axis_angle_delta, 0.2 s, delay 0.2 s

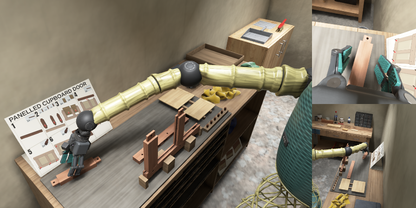R 1041 156 70, 32 38 -87, 77 -64 0, 75. Base. Camera 541 715 918, 17 -77 -61, -98 -21 0

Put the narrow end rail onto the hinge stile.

position: 0.8 1.3 -2.6
base: 0.0 0.0 0.0
